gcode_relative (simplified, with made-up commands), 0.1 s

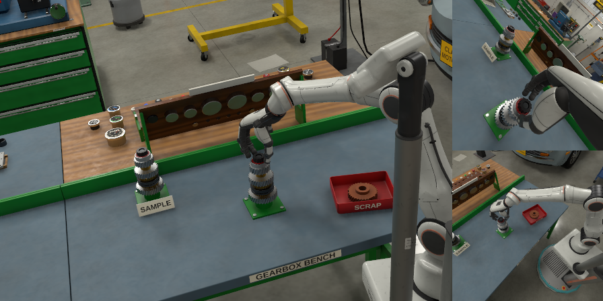R 582 419 211, 0 0 -100, 81 59 0, 51, tips 18 29 176, 35 102 177, 8 102 177, -14 60 81, -32 59 74. Base. Camera -1033 524 1249, 85 0 -53, -8 -99 -12

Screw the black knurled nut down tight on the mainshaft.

G91 G1 X-0.3 Y-0.2 Z0.8 A0.0 B0.0 C0.0 S55.8
M100 (thumb) 0.4 0.9 0.5
M100 (index) 0.0 -0.9 0.2
M100 (ring) 0.6 -1.3 0.5
M100 (little) 0.0 -0.2 1.4
